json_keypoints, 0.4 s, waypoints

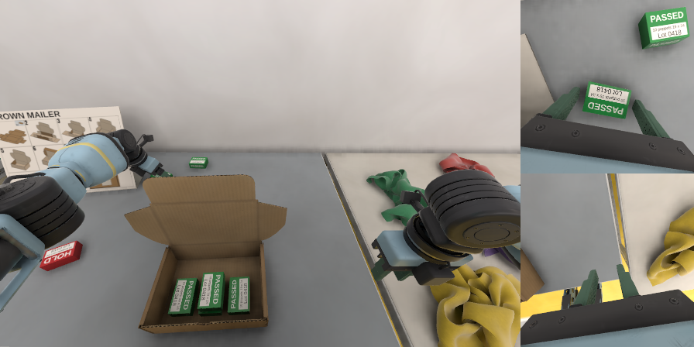R 333 -254 131, 0 0 -100, 0 -100 0, 35. L 733 396 23, 30 -15 -94, -44 -90 0, 95. Base. Head 0 42. Camera 198 0 516, 74 0 -67, 0 -100 0
{"right": {"points": [333.2, -254.3, 251.1, 332.8, -226.8, 131.1, 333.0, -281.4, 131.1]}, "left": {"points": [696.4, 414.6, 136.0, 707.6, 345.0, 23.3, 758.0, 447.8, 22.9]}, "base": [0.0, 0.0, 0.000], "head": [-0.002, 0.731]}

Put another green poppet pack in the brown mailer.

{"right": {"points": [333.0, -254.2, 251.2, 332.7, -226.7, 131.3, 332.8, -281.3, 131.2]}, "left": {"points": [696.3, 413.4, 136.0, 715.7, 361.3, 22.8, 749.9, 431.0, 23.3]}, "base": [-0.1, 0.1, 0.000]}
